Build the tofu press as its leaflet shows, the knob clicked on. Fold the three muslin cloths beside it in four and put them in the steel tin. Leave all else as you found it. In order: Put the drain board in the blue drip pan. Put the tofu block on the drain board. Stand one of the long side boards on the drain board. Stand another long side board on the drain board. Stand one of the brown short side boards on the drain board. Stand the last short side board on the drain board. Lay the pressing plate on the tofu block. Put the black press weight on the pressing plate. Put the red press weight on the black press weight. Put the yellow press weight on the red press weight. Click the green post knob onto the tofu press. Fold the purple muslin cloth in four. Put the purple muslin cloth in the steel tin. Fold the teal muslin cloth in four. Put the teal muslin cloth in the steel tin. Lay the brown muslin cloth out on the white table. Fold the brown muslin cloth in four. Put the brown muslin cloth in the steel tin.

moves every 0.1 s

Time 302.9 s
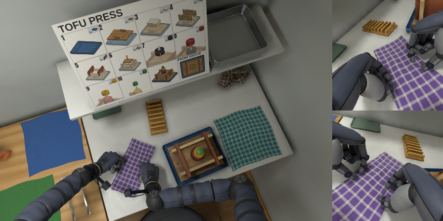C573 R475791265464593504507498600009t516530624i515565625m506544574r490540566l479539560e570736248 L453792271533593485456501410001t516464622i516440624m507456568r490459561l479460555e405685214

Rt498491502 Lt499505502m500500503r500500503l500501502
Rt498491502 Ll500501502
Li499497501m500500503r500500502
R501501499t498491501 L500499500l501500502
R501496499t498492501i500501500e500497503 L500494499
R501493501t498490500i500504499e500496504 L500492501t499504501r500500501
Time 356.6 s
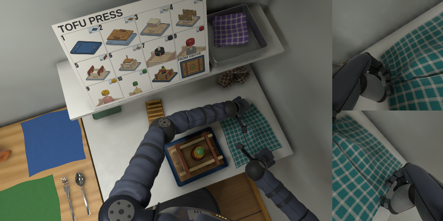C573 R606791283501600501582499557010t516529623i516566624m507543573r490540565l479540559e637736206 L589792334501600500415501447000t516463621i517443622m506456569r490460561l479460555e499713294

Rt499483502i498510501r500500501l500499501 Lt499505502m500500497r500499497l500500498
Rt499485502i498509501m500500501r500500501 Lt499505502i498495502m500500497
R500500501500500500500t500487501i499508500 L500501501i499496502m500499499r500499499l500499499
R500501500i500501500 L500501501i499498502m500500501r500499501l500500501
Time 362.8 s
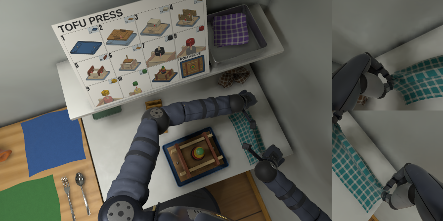C573 R607771282500600500577500564000t515540623i516554624m507545563r490543556l478542551e643730207 L589771335500600500417500444000t516460623i517446624m507455563r490457556l478458551e493705301

R500480499500497500500 L500480499500499500500e497488506
R500480499 L500480500500499500500
R500482500500498500500 L499482501500499501500
R500483499499498500500 L500484500
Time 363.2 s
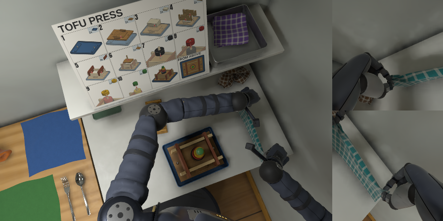C573 R607763282500600500574499567000t515540623i516554624m507545563r490543556l478542551e645729209 L589763334500600500418500443000t516460623i517446624m507455563r490457556l478458551e492700303

R500485499499498500500 L500486500500499500500
R500487499500498500500 L500487500500499500500
R500489500 L499489500
R500491500500499500500 L500491500
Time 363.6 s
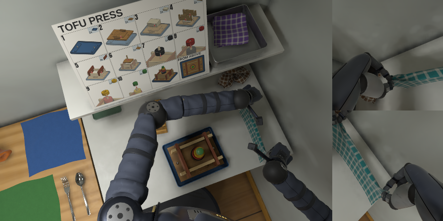C573 R607757281500600500573500569000t515540623i516554624m507545563r490543556l478542551e646727210 L589757334500600500419500442000t516460623i517446624m507455563r490457556l478458551e491698304

R500493500 L500493500
R500495500 L500495500
L500498500500499500500
hold
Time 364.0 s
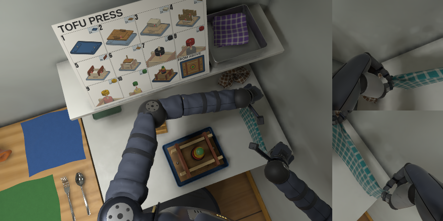C573 R607755282500600500572500569000t515540623i516554624m507545563r490543556l478542551e646727211 L589755334500600500419500441000t516460623i517446624m507455563r490457556l478458551e491697304

R500500499
hold
hold
hold
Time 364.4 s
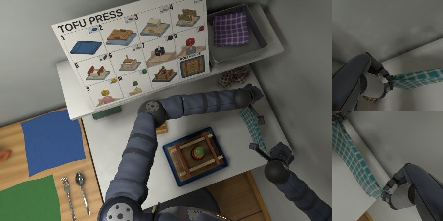C573 R607755281500600500572500569000t515540623i516554624m507545563r490543556l478542551e646727211 L589755334500600500419500441000t516460623i517446624m507455563r490457556l478458551e491697304

L500499500
hold
hold
hold
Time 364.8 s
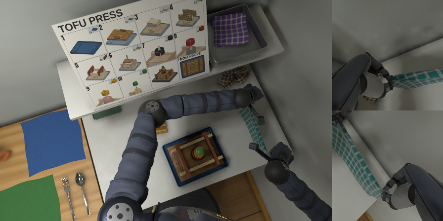C573 R607755281500600500572500569000t515540623i516554624m507545563r490543556l478542551e646727211 L589755334500600500419500441000t516460623i517446624m507455563r490457556l478458551e491697304

B498500500
B488500498
L499499499 B473500496
B459500494
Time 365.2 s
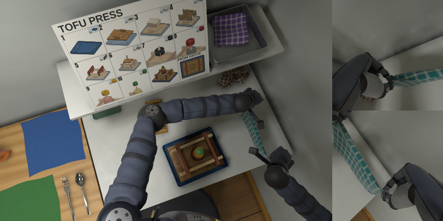C573 R606755275500600499573500569000t515540623i516554624m507545563r490543556l478542551e645727205 L589756328500600499419499442000t516460623i517446624m507455563r490457556l478458551e491697299

B449500492
B443501491
B444501491
B450500494
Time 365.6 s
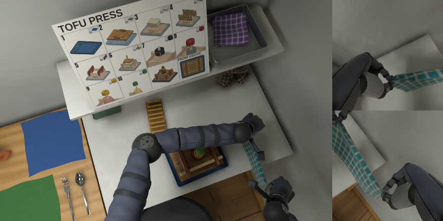C573 R602754247500600500574500567000t515540623i516554624m507545563r490543556l478542551e640727179 L587754301500600500417500444000t516460623i517446624m507455563r490457556l478458551e488697278

B460500496
B474500496
hold
hold
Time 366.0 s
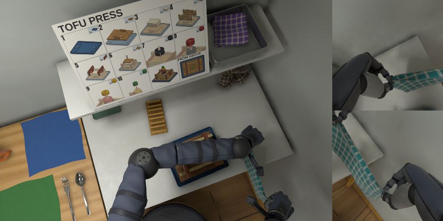C573 R601754238500600501575499566000t515540623i516554624m507545563r490543556l478542551e637727166 L585754291500600500417500444000t516460623i517446624m507455563r490457556l478458551e486697266

hold
hold
hold
hold
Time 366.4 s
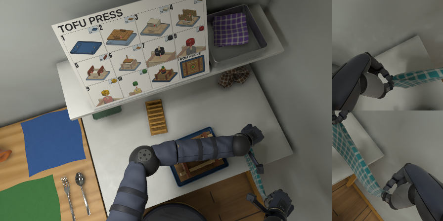C573 R601755239500600500575500566000t515540623i516554624m507545563r490543556l478542551e638727167 L586755292500600500417500444000t516460623i517446624m507455563r490457556l478458551e486697267

hold
hold
hold
hold
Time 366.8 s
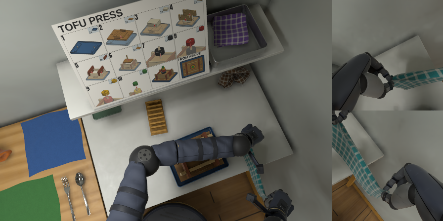C573 R601755239500600500575500566000t515540623i516554624m507545563r490543556l478542551e637727167 L586755293500600500417500444000t516460623i517446624m507455563r490457556l478458551e486697267

hold
hold
hold
hold
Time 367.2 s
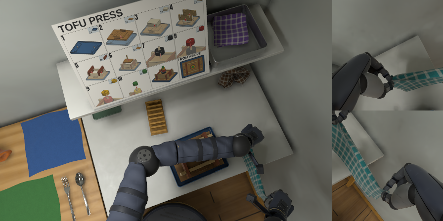C573 R601755239500600500575500566000t515540623i516554624m507545563r490543556l478542551e638727167 L586755293500600500417500444000t516460623i517446624m507455563r490457556l478458551e486697267

hold
hold
hold
hold
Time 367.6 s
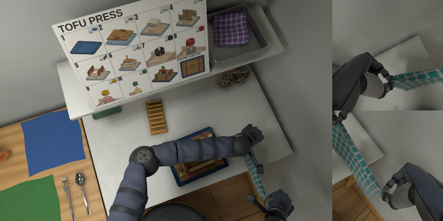C573 R601755239500600500575500566000t515540623i516554624m507545563r490543556l478542551e638727167 L586755292500600500417500444000t516460623i517446624m507455563r490457556l478458551e486697267

hold
hold
hold
hold
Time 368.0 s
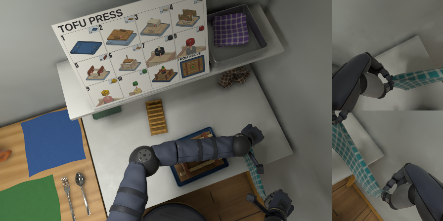C573 R601755239500600500575500566000t515540623i516554624m507545563r490543556l478542551e638727167 L586755293500600500417500444000t516460623i517446624m507455563r490457556l478458551e486697267

hold
hold
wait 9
R500497500 L499497500
R500494501500499500500 L499493501500499500500
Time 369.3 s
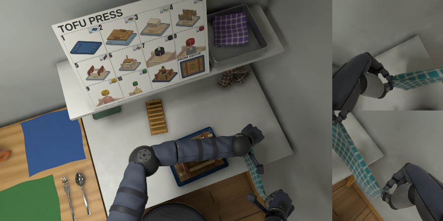C573 R601754239500600500575500566000t515540623i516554624m507545563r490543556l478542551e638727167 L586754293500600500417500444000t516460623i517446624m507455563r490457556l478458551e486697267

R500492502500498500500 L498490501
R500490502500498500500 L497489501500498500500
R500487502500498500500 L497487502500498500500
R500484503500498500500 L497485502500498500500
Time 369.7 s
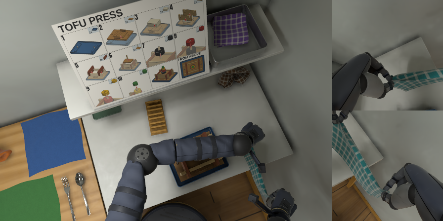C573 R601749240500600500573500569000t515540623i516554624m507545563r490543556l478542551e638726169 L585749293500600500419500442000t516460623i517446624m507455563r490457556l478458551e485695268

R500482504500497500500 L496483502500497500500
R500481504500497500500 L495481503500497500500
R500478504500497500500 L495478503500497500500
R500476504500496500500e509485516 L495476503500496500500
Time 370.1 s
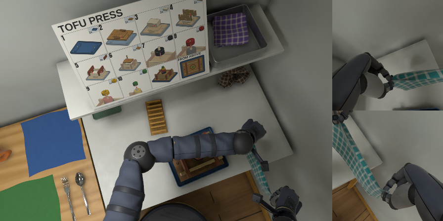C573 R601740242500600500569500572000t515540623i516554624m507545563r490543556l478542551e639725173 L583740294500600500421500438000t516460623i517446624m507455563r490457556l478458551e483691269

R500474505500496500500e518472519 L494474503500496500500
R500473506500496500500e519467519 L493472503500496500500
R499473506500495500500e515471517 L491472502500495500500
R498474506500494500500e512476514 L488474501500495500500
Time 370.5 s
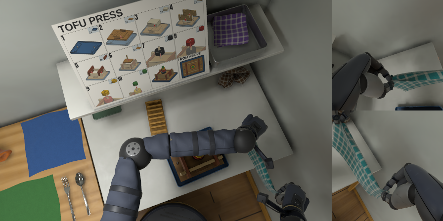C573 R601729244501600500564499577000t516540623i516554624m507545563r490543556l478542551e646712181 L579729295500600500426500433000t516460623i517446624m507455563r490457556l478458551e481685271

R496477505500493500500e507482512 L484478500500495500500
R495480506500493500500e505484511 L480481499500495500500
R493484506501492500500e504483510 L475485497501494500500
R491488506501492500500e506483508 L471487495501494499500
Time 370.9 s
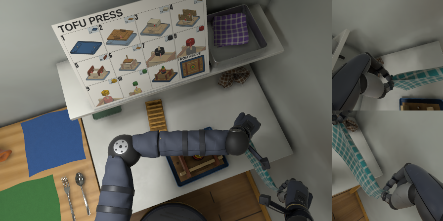C573 R599722247501600501556499583000t516540623i516554624m507545563r490543556l478542551e648705187 L571722295501600501431501428000t516460623i517446624m507455563r490457556l478458551e473681272

R489491506501491500500e504484508 L468490492501494499500e470494501
R488493506501491499500e503485508 L466493491501494500500e469495500
R487494507502490499500e502486508 L465495490500495500500e469497498
R486494508502490500500e500491509 L466495489500495499500e469498496
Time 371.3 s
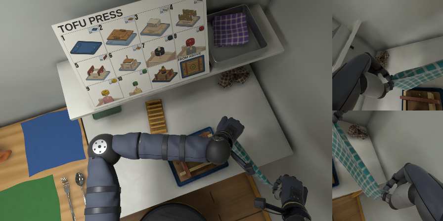C573 R593718250502600503543496590000t516540623i516554624m507545563r490543556l478542551e650698190 L555718291502600503438504421000t515460623i517446624m507455563r490457556l478458551e460680272

R486494508501491500500 L467495489501494499500
R485494508501491500500 L467494488501494500500
R485494509502490500500 L467495488501494500500
R485494510502490500500 L468495487501494500500
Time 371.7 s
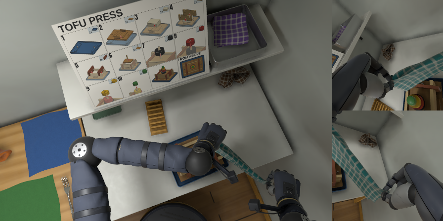C573 R587715254502600506529494595000t516540623i516554624m507545563r490543556l478542551e648698195 L541716286504600506446507416000t515460623i517446624m507455563r490457556l478458551e447679270

R485494510502491500500 L470495487501494500500
R484495509501491500500 L472494488500495500500
R485495509501492500500 L474495488500495500500
R486495509502493500500 L476496488501495500500
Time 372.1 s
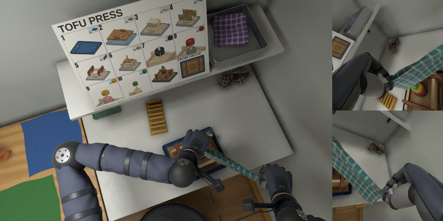C573 R580713258501600507517492598000t516540623i516554624m507545563r490543556l478542551e645698200 L529713280504600507453508412000t515460623i517446624m507455563r490457556l478458551e437679267

R486496508502493500500 L479496489501496500500
R487497507501493500500 L481496490501496500500e485495493
R488497507501494500500 L483496491500496500500e486494494
R490497506501495500500 L485497492500497500500
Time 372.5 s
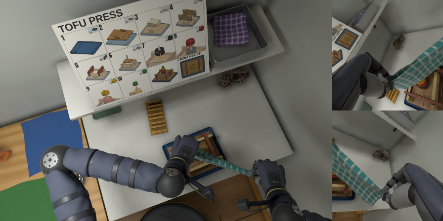C573 R575712261500600509509491599000t516540623i516554624m507545563r490543556l478542551e643698204 L522712277504600508458509410000t515460623i517446624m507455563r490457556l478458551e430677264

R491497505501496500500 L487498493500497500500
R492496505501496500500 L489497494501498500500
R493498504501497500500 L491498495501498500500
R494499503500497500500 L493498496500498500500
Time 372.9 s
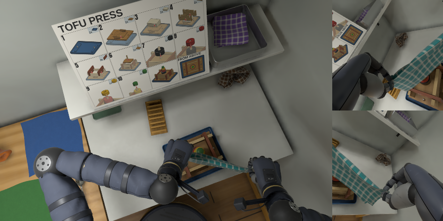C573 R572711263500599510503490599000t516540623i516555624m507545563r490543556l478542551e641698207 L517711274504599510461511409000t515460623i517446624m507455563r490457556l478458551e426677262

R496499503500498500500 L495499497
R497499502 L496499498
hold
hold
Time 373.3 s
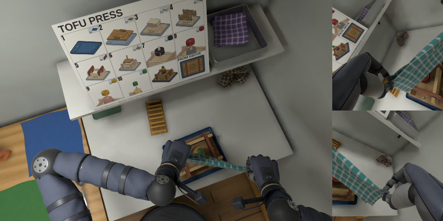C573 R570710264500599510501490599000t516540623i516555624m507545563r490543556l478542551e640698209 L515710273504599509462510408000t515460623i517446624m507455563r490457556l478458551e424676261

R500500500500499500500 L500500499
hold
hold
hold
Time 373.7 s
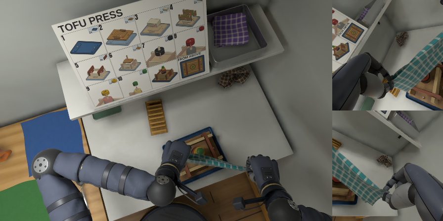C573 R570710264500599510500490599000t516540623i516555624m507545563r490543556l478542551e640698209 L515710273504599509462510408000t515460623i517446624m507455563r490457556l478458551e425676261

B500500505
B500500516
B500500529
B500500542
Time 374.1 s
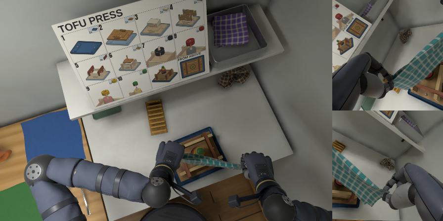C573 R564711267499599510494490599000t516540623i516555624m507545563r490543556l478542551e638698214 L509710272503599510467510406000t515460623i517446624m507455563r490457556l478458551e420676257

L497500500500499499500 B500500553
R498500500 B500500562
R498500500 B500500568
B500500573
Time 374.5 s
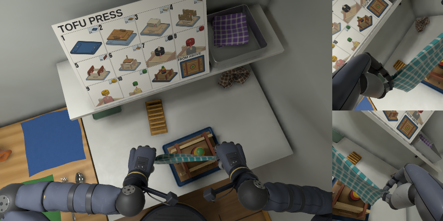C573 R543711274497599510476490596000t516540623i516555624m507545563r490543556l478542551e626698234 L487710269502599510487510401000t515460623i517446624m507455563r490457556l478458551e404676237

B500500576
B500500576
B500500574
R500499499 B500500569
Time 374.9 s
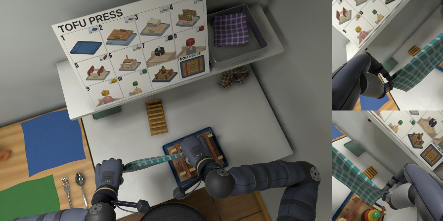C573 R516711277495599509455490589000t516540623i516554624m507545563r490543556l478542551e606698257 L463710259500599510509510401000t515460623i517446624m507455563r490457556l478458551e390676210

B500500562
L501500500500500501500 B500500553
B500500543
B500500531
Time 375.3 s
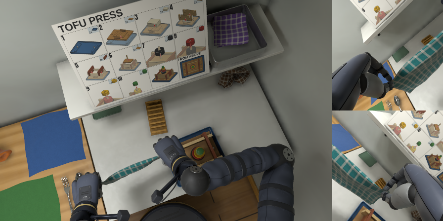C573 R499710275494599508442490581000t516540623i516555624m507545563r490543556l478542551e589698270 L449711250497599510524510403000t515460623i517446624m507455563r490457556l478458551e383676188

B500500518
R502500500 L501499501
L502499501
R502500501
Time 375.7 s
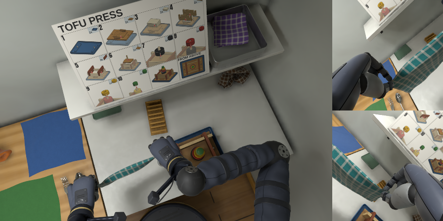C573 R497710274494599508440490580000t516540623i516555624m507545563r490543556l478542551e585698272 L447710248497599510526510404000t515460623i517446624m507455563r490457556l478458551e382676184

hold
hold
hold
hold
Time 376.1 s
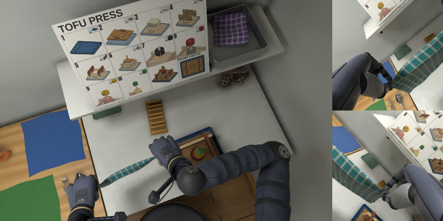C573 R497710275494599508440490580000t516540623i516555624m507545563r490543556l478542551e586698272 L447710248497599510525510404000t515460623i517446624m507455563r490457556l478458551e383676185

hold
hold
hold
hold
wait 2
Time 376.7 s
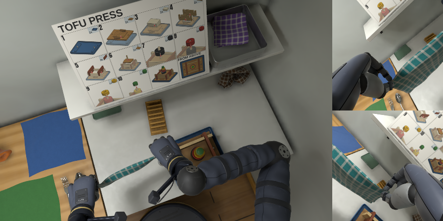C573 R497710275494599508440490580000t516540623i516555624m507545563r490543556l478542551e586698272 L447710249497599510525510404000t515460623i517446624m507455563r490457556l478458551e383676185

hold
hold
hold
hold
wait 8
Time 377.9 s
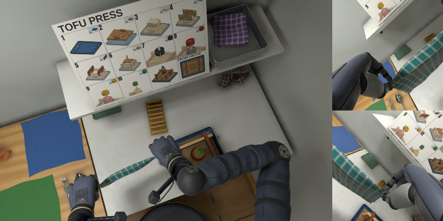C573 R497710275494599508440490580000t516540623i516554624m507545563r490543556l478542551e586698272 L447710249497599510525510404000t515460623i517446624m507455563r490457556l478458551e383676185

hold
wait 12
R498501501 L499502499
R496503502500499500500 L498504499500499500500
R494506503500498500500 L497505498499498500500
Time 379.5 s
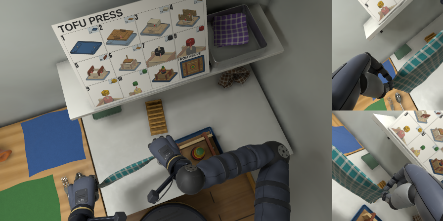C573 R496711275494599508440490579000t516540623i516554624m507545563r490543556l478542551e585698272 L447711248497599510526510404000t515460623i517446624m507455563r490457556l478458551e382677184

R492507503499498500500 L496506498499498500500
R491508504499497499500 L495508497500498500500
R489509505500497499500 L494509497500497500500
R487510506500497500500 L493511496499496499500
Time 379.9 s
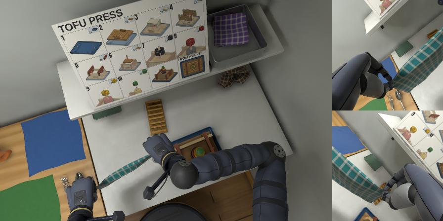C573 R492715277494600507437491577000t516540623i516554624m507545563r490543556l478542551e583700272 L445714247497600509529510405000t515460623i517446624m507455563r490457556l478458551e382678182

R486511507499496500500 L493512496499496499500
R485513507499496500500 L492513496499496500500
R483515508500496500500 L492514496499496500500
R481516508500495499500 L491516495499495500500
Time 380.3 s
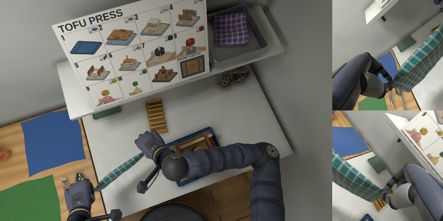C573 R485720280495600506432492573000t516540623i516554624m507545563r490543556l478542551e580703272 L442720245497600507535508407000t515460623i517446624m507455563r490457556l478458551e381681179

R479517508499494499500 L490517495499495500500
R477518509499494499500 L490519495498494499500
R475519510499494499500 L490520495498494499500
R474520510499494500500 L490520496499494499500
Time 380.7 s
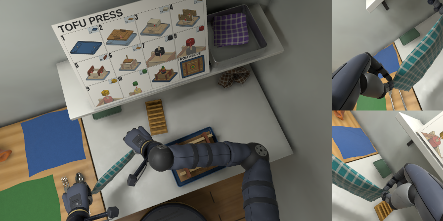C573 R474729284497600503425495566000t516540623i516555624m507545563r490543556l478542551e573705272 L437729243498600504544505410000t515460623i517446624m507455563r490457556l478458551e380685175

R474520509499494500500 L490520496499493499500
R474520509499494499500 L490520496499493500500e499505494
R474520509500494499500 L490520496499494500500
R474520508500494499500 L491520496498494499500
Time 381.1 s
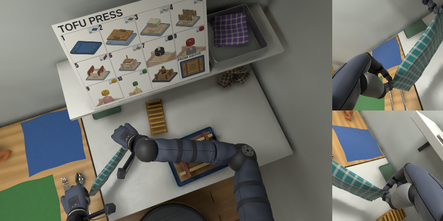C573 R463738288498600502419498559000t516540623i516554624m507545563r490543556l478542551e564707271 L433738241498600503553503415000t515460623i517446624m507455563r490457556l478458551e380688172

R475519507500494499500 L492519497498494499500
R477517506500495500500 L493517498499495499500
R480516506499496500500 L494517498499495499500
R483516505499497500500 L495516499499495500500
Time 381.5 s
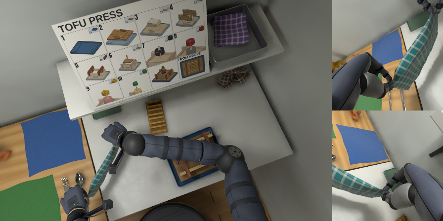C573 R453746291499600500415500553000t516540623i516554624m507545563r490543556l478542551e555709270 L430746240500600500559500420000t515460623i517446624m507455563r490457556l478458551e381691170

R485516505500497500500 L497516500500496500500
R489516505 L499516501500497500500
R491516506 L501517501500497500500
R493517505e492502498 L503517502500497500500e504507507
